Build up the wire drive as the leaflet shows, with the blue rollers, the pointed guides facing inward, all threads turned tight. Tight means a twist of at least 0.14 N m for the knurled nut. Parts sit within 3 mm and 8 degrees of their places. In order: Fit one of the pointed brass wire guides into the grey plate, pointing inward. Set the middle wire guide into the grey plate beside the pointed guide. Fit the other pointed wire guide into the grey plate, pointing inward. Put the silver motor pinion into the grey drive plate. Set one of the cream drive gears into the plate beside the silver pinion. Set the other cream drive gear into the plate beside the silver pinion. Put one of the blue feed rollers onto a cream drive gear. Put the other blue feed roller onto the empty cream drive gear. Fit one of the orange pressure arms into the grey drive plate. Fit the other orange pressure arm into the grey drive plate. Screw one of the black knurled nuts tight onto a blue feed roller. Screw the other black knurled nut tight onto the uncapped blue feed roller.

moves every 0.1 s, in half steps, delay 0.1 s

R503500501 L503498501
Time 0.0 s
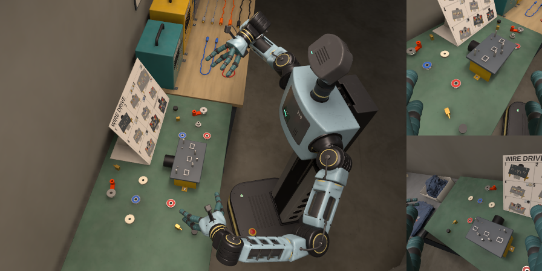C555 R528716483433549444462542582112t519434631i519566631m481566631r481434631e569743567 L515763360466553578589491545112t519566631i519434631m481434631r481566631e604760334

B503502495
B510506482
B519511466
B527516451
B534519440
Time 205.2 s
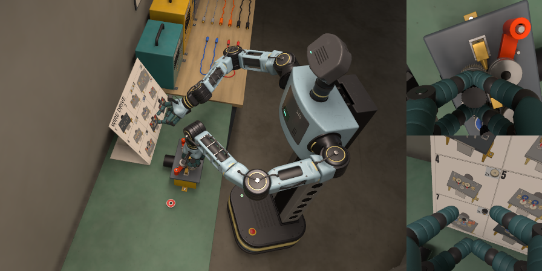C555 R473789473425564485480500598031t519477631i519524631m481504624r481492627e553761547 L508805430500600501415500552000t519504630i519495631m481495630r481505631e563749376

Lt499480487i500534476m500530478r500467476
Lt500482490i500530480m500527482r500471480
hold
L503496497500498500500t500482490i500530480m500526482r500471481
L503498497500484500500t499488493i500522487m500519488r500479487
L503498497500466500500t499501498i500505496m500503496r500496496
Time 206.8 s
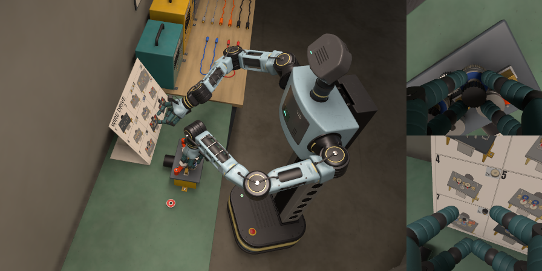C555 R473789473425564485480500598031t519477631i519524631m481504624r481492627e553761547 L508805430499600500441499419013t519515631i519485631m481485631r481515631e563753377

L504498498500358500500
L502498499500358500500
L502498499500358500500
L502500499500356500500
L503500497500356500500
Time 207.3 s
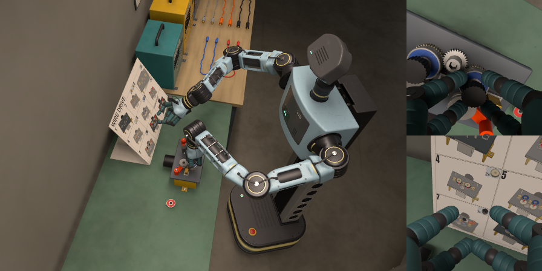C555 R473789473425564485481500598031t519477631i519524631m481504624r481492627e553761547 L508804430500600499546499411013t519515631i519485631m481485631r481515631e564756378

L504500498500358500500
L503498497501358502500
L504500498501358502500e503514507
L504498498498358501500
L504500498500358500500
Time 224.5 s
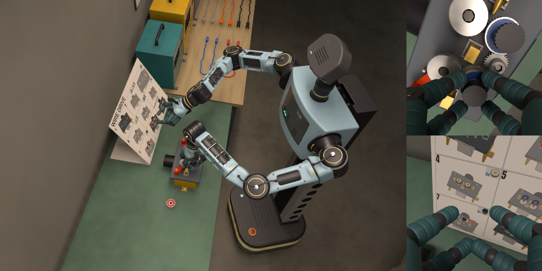C555 R473789473425564485480500598031t519477631i519524631m481504624r481492627e553761547 L508805430501600500591499542014t519515631i519485631m481485631r481515631e565761381

L502498499500356500500
L504500498500374500500e505514511
L504500498498398501500
L504500498498436501500
hold
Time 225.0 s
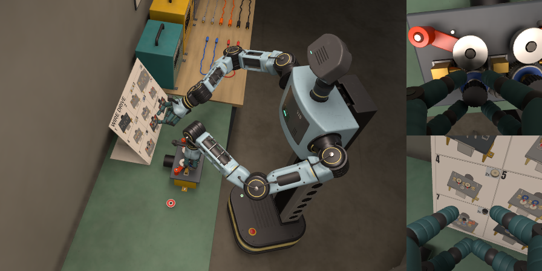C555 R473789473425564485480500598031t519477631i519524631m481504624r481492627e553761547 L508805430501600501519499598014t519515631i519485631m481485631r481515631e567765383

L502498499500488500500
hold
hold
hold
L503500497t500495500i500504500m500504500r500496500
L503502497500504500500
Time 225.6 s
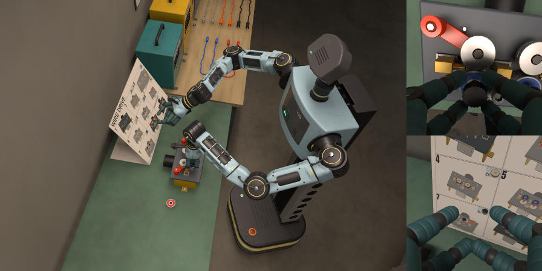C555 R473789473425564485480500598031t519477631i519524631m481504624r481492627e553761547 L508805430501600501505499600014t519515631i519485631m481485631r481515631e567766384

L504502498500516500500t500495500i500504500m500504500r500496500
L504500498500534500500t500495500i500504500m500504500r500495500
L504498498501560502500t500495500i500504500m500504500
L504498498501584502500t500499500i500504500m500504500r500495500
L504498498500608500500i500504500m500504500r500495500
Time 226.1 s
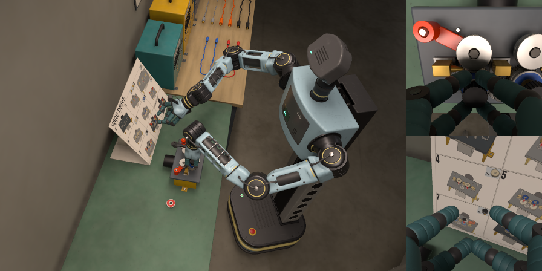C555 R473789473425564485480500598031t519477631i519524631m481504624r481492627e553761547 L508805430501600500521499598001t519507631i519490631m481491631r481509631e567765383

L504498498500628500500i500505500m500504500
L504498498500638500500t500489495i500514493m500514493r500486493
L504498498500644500500t499478488i500528481m500528481r500472481e491474489
L504498498500646500500t499472481i500538469m500537469r500462468
L503498497500648500500t499474482i500537470m500536470r500463469
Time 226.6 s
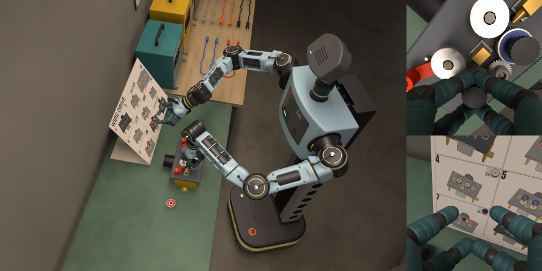C555 R473789473425564485480500598031t519477631i519524631m481504624r481492627e553761547 L508805430501600499593500538000t519504630i519494630m481495630r481505630e565761380

L503498497502648499500t500475483r500464470
L503498497502648499500m500535471
L503498497500646500500
L503498497500646500500
L504498498500646500500e493476494
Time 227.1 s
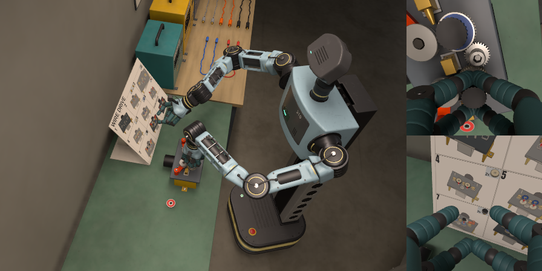C555 R473789473425564485481500598031t519477631i519524631m481504624r481492627e553761547 L508805430500600500585500448000t519503629i519494630m481496630r481505630e565758379

L504498498500648500500
L504498498500648500500
L504498498500648500500
L504496498500646500500
L504498498500646500500
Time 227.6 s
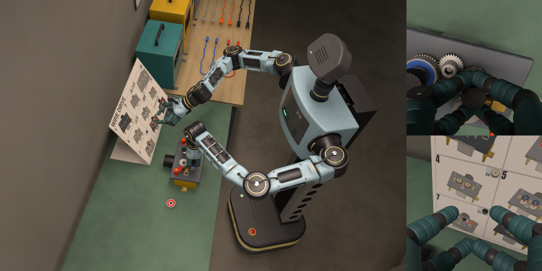C555 R473789473425564485480500598031t519477631i519524631m481504624r481492627e553761547 L508805430500600500498500400000t519503629i519494630m481496630r481505630e564754377

L504498498500648500500
L504498498500648500500
L503496497500648500500e497482497
L505496496500648500500
L505498496501648502500
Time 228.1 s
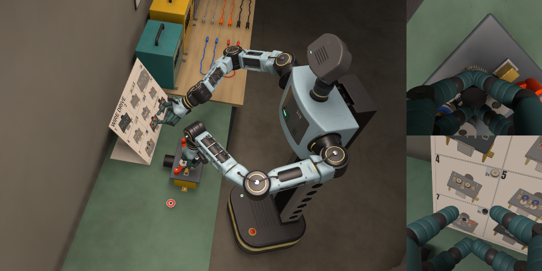C555 R473789473425564485480500598031t519477631i519524631m481504624r481492627e553761547 L508805430500600500413500451000t519503629i519494630m481496630r481505630e563752376

L504498498501644502500
L505498496501626502500
L505498496500602500500
L503498497500564500500
L501498497500534500500
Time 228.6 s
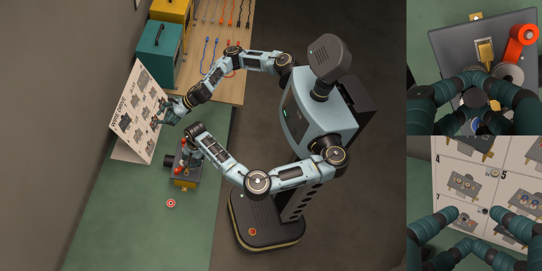C555 R473789473425564485480500598031t519477631i519524631m481504624r481492627e553761547 L508805430500600501409499542000t519503629i519494631m481496630r481505630e563750375

hold
L503498497
hold
hold
L503498497500490500500t499479486i500533474m500531475r500467474
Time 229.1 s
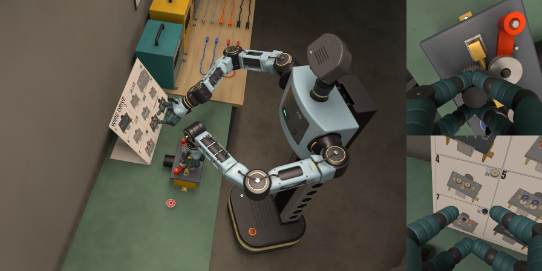C555 R473789473425564485480500598031t519477631i519524631m481504624r481492627e553761547 L508805430500600501417500555000t519503629i519494631m481496630r481505630e563749376

L503498497500482500500t499494495i500516489m500514490r500485489
L503498497500466500500t499513501i500492499m500490500r500509499
L503498497500450500500t500519502i500483501m500481502r500517501e499498503
L503498497500428500500
L502498499500414500500t500510501m500487502r500513502
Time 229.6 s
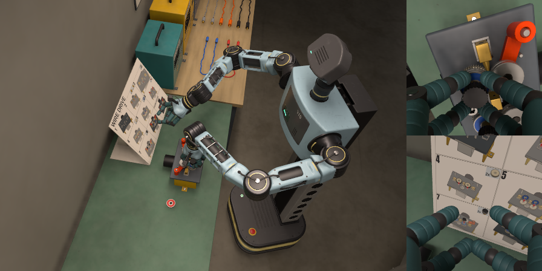C555 R473789473425564485480500598031t519477631i519524631m481504624r481492627e553761547 L508805429500600501407500537016t519517631i519485630m481485630r481515630e563750375

L503500501500422500500r500506500
L503500501500438500500t500501500m500498500
L504500498498442501500
L503498497498440501500
L507492490500452500500
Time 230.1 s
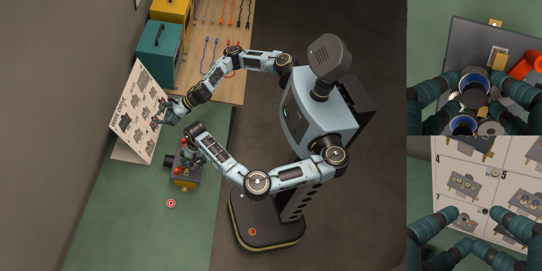C555 R473789473425564485480500598031t519477631i519524631m481504624r481492627e553761547 L508805429500600500401500483029t519523631i519477631m481477631r481523631e563751376

L509486481
L510482473
L511482471
L509486481
L506492489500500500500
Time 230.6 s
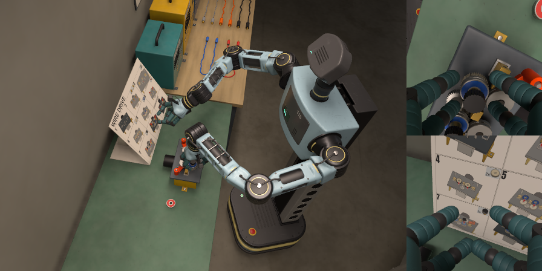C555 R473789473425564485480500598031t519477631i519524631m481504624r481492627e553761547 L509803425500600500404500471029t519523631i519477631m481477631r481524631e564750372

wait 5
L502500499
hold
L503500501
hold
hold
hold
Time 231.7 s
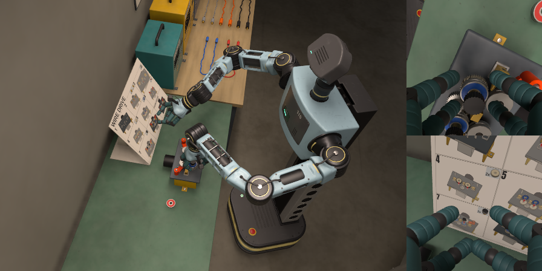C555 R473789473425564485480500598031t519477631i519524631m481504624r481492627e553761547 L509802425500600500404500471029t519523631i519477631m481477631r481524631e564750371

Lm500508500r500492501
Lm500516495r500485496
Lm500516495r500484495
Lm500516494r500484494
Lm500515494r500485494
Lm500515493r500485493
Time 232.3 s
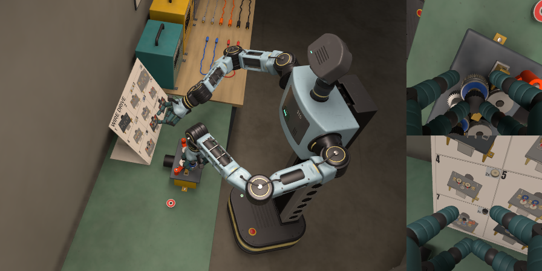C555 R473789473425564485480500598031t519477631i519524631m481504624r481492627e553761547 L509802425500600500404500471029t519523631i519477631m481488629r481513629e564750371

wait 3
L501506497
L501512497
L501516497
L501520497498502501500
L498522496498516501500
L497520497497532499500e498500505
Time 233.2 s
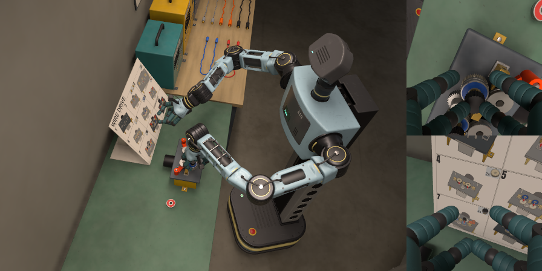C555 R473789473425564485480500598031t519477631i519524631m481504624r481492627e553761547 L509802425499600501404499472029t519523631i519477631m481488628r481513628e565751371

L494520496497544499500e496496506
L492520497497550499500
L492520497497552499500
L493520499497552499500
L493520499497552499500
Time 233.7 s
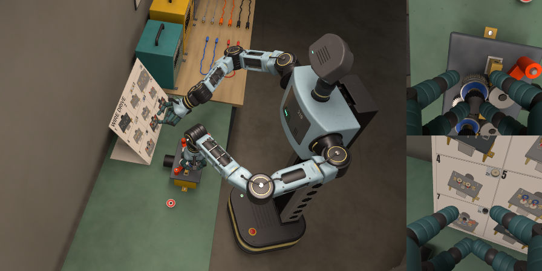C555 R473789473425564485480500598031t519477631i519524631m481504624r481492627e553761547 L508802425499600502400499502029t519523631i519477631m481488628r481513628e564749372

L494520501496554500500
L494520501496554500500
L493520499496552500500
L495520498496538500500
hold
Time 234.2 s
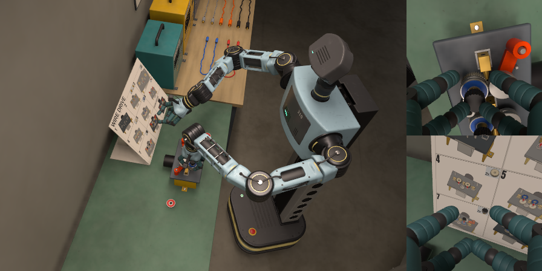C555 R473789473425564485481500598031t519477631i519524631m481504624r481492627e553761547 L506802426500600502408499539029t519523631i519477631m481488628r481513628e563748374

hold
hold
hold
hold
L498520495496516502500
L496520495496528502500
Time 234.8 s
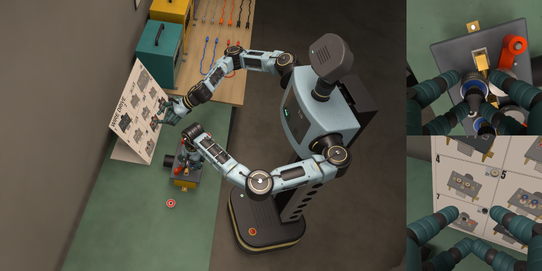C555 R473789473425564485480500598031t519477631i519524631m481504624r481492627e553761547 L506802426500600502409499542029t519523631i519477631m481488628r481513628e563748374

L496520495496528502500
hold
hold
hold
hold
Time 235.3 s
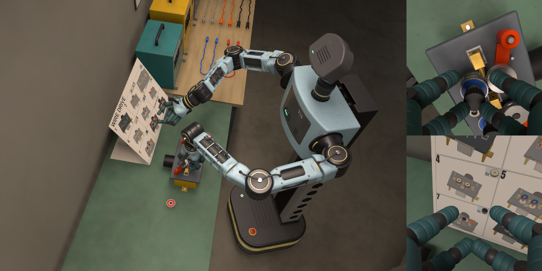C555 R473789473425564485480500598031t519477631i519524631m481504624r481492627e553761547 L506802427500600502415499553029t519523631i519477631m481488628r481513628e563748375

L501490488498498501500m500512496r500489496
L507462481500492500500m500504499r500496499
L513438457501482502500t500501500i500499500m500499500r500501500
L524422436501472502500t500505500i500495500m500489501r500510501e517466437
L531424418500464500500t500513500i500487500m500476503r500522503
L533430408499460498500m500478503r500521503
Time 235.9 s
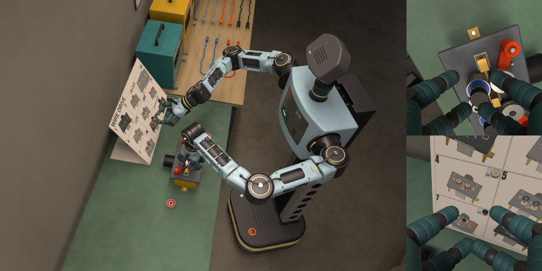C555 R472789473425565485480500598031t519477631i519524631m481504624r481492627e553761547 L506795421500600502411498546032t519525631i519476631m481488628r481514628e564745369

L528438403499458498500m500484502r500515502
L525446405499460498500m500491501r500508501
L521460416499466498500
L520472434499474498500r500502500
L516486458499484498500r500502500
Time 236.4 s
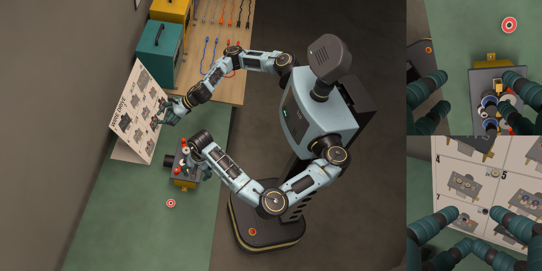C555 R473789473425564485480500598031t519477631i519524631m481504624r481492627e553761547 L512783403499600502402498520055t519536631i519465631m481465631r481534631e571741354

hold
L505498491
hold
hold
hold
